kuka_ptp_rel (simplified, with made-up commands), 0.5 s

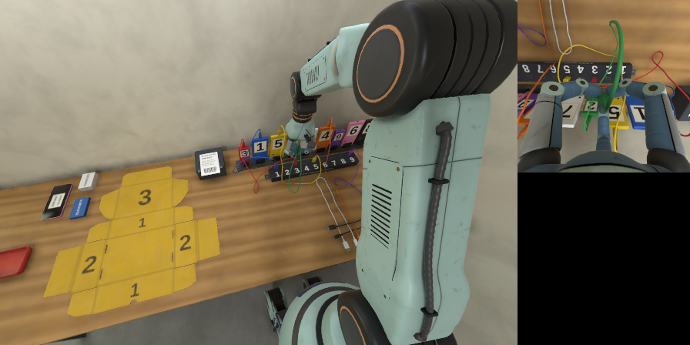R joints 6 24 98 -2 54 -64, 474 -59 964, -7 -3 -100, 50 86 -6, 8, tips 0 -12 131, 10 6 130, -11 6 132. Torso joints 270. Base. Camera 44 192 1509, 56 -14 -82, -24 -97 0

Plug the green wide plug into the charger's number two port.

PTP_REL {A1 -0.59, A2 4.97, A3 0.46, A4 0.82, A5 -4.63, A6 -0.07}
GRIP(0.1)
SET_thumb({thumb_x 0.0, thumb_y -3.5, thumb_z 2.6})
SET_index({index_x 2.7, index_y 1.9, index_z 2.7})
SET_middle({middle_x -3.8, middle_y 1.9, middle_z 3.0})
